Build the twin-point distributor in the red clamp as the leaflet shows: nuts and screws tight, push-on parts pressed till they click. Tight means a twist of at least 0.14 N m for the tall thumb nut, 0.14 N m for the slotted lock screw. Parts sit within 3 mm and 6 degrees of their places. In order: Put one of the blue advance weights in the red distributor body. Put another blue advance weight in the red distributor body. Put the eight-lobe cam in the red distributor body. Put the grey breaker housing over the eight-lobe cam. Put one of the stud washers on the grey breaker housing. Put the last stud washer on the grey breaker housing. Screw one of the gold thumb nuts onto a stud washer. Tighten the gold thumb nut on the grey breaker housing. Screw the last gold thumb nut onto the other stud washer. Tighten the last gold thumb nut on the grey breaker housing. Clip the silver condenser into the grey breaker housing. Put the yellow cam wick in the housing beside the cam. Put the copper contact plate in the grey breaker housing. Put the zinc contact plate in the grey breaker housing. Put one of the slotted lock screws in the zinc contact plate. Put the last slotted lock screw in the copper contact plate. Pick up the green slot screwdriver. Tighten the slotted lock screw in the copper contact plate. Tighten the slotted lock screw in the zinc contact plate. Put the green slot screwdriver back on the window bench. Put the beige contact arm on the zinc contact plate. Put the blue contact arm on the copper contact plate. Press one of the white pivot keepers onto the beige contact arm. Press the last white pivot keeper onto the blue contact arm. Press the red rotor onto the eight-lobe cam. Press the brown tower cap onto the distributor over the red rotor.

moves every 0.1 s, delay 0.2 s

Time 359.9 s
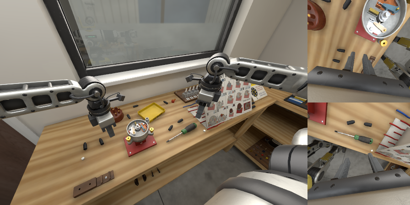C538 R551582335500600500553500585055e611531294 L451595316500600501560500420024e402525264 E473538

L457525485500498500500
L458525485500497500500
L460524485500497500500
L466520488500498500500
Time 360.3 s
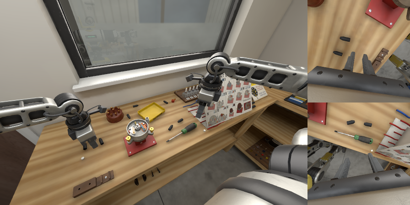C538 R551581335500600500553500585055e611531294 L432605309500600500562500422024e391529254 E473538

L474515491500498501500
L486508495
hold
hold
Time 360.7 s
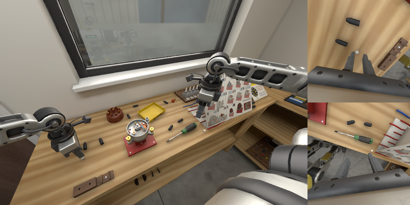C538 R551581335500600500553500585055e611531294 L418614304500600500565500424024e385533245 E473538

L500500501
L500502500
L500511500
L501520501
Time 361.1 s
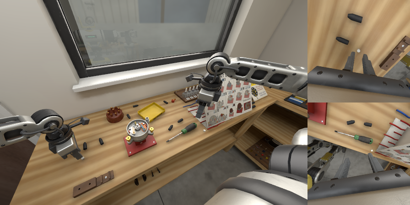C538 R551581335500600500553500585055e611531294 L417615304500600500565500424024e384533245 E473538

L501523501
L500520500
L500513500
L500505500
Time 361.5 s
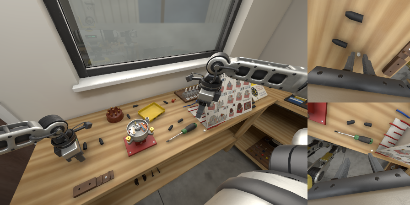C538 R551581335500600500553500585055e611531294 L417623304500600500565500424024e386537246 E473538

hold
L500500500500500500476
hold
hold
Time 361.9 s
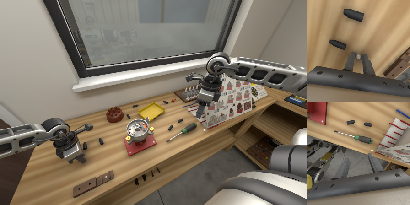C538 R551581335500600500553500585055e611531294 L417625304500600500565500424024e386538247 E473538

hold
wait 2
L505485501500499500500
L512471502500497500500
L522464506500495500500
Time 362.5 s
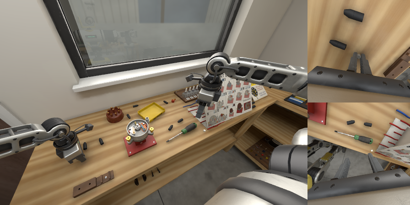C538 R551581335500600500553500585055e611531294 L417625304500600500565500424011e386538247 E473538

L531463508500493500500e510480514
L536463509500491500500e513479517
L537463510500491500500e516481519
L538466509500491499500e517483518
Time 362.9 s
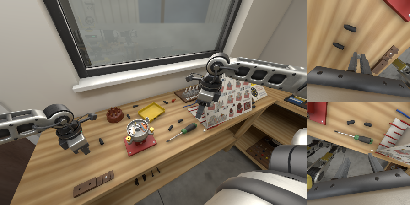C538 R551582335500600500553500585055e611531294 L427610306500600500572500430011e388532249 E473538

L540467510500490499500
L543473511499490500500
L546478512500491500500
L548486512500491500500
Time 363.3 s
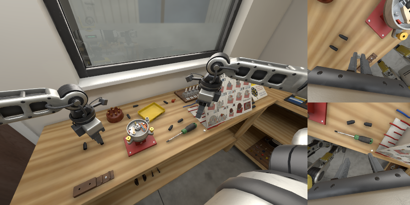C538 R551581335500600500553500585055e611531294 L444595310500600500581500441011e395524257 E473538

L549493512500491500500
L547499512500491499500
L542503511500492499500
L532506508501494500500
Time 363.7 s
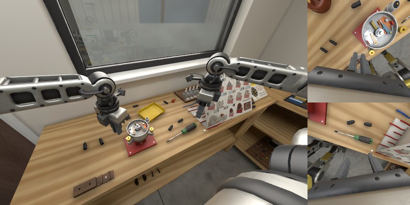C538 R551581335500600500553500585055e611531294 L464590316500600500588500453011e409521268 E473538

L522508506
L511506503
hold
hold
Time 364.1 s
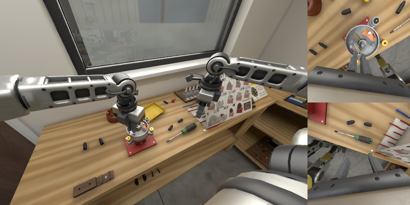C538 R551581335500600500553500585055e610531294 L477592319500600500591500459011e421523274 E473538

hold
L500502501
L500504501499500500500
L500508500
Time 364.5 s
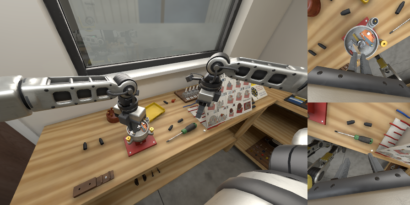C538 R551581335500600500553500585055e611531294 L477592319500600500591500459011e421523274 E473538

L500511500
L500511500
L500509500
L500509500
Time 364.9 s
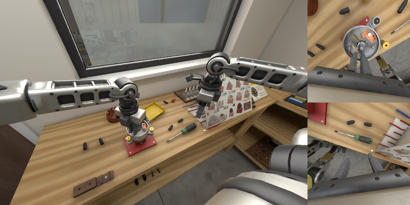C538 R551581335500600500553500585055e611531294 L477596319500600499591500459011e422525275 E473538

hold
hold
L500506500
L500503500
L500500500
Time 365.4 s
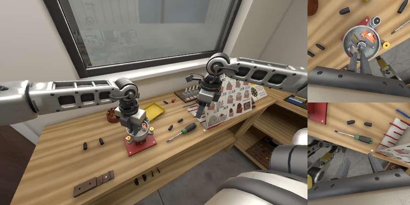C537 R551581335500600500553500585055e611531294 L477596319500600500591500459011e422526275 E473538

L500497500
hold
hold
hold
L500497500500500500510
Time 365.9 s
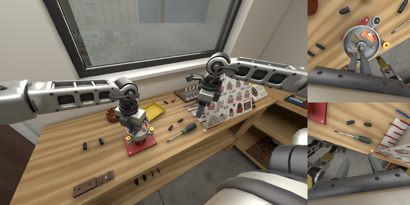C538 R551581335500600500553500585055e611531294 L477596319500600499591500459011e422525275 E473538

L500497500500500500505
hold
L499500500
L497494498
L492483494
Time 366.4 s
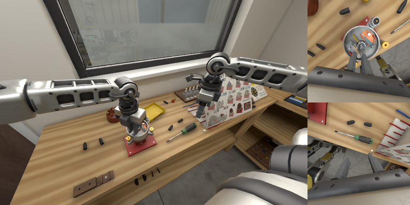C538 R551581335500600500553500585055e611531294 L477595319500600500591500459016e422525275 E473538

L482480486
L469487477
L461494470
L458497468
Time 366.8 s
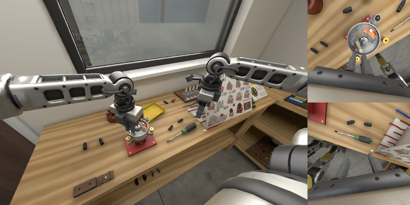C538 R551581335500600500553500585055e610531294 L473590316500600500591500459016e417522272 E473538

L458497468500499500500e459493467
L458496467e462492464
L458496467e465493461
L458496468
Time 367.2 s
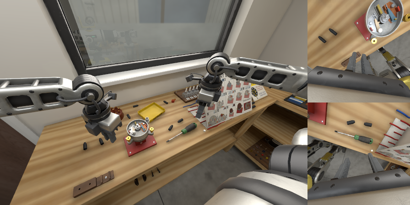C538 R551581335500600500553500585055e611531294 L456587303500600500591500459016e399519260 E473538

L458497468
L459496468
L459496468499499500500
L458496468
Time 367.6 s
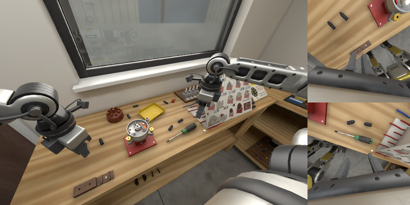C538 R551581335500600500553500585055e611531294 L438586289500600500592500460016e385517242 E473538

L458497468
L459496468
L459496469
L459496469500499501500e498508447
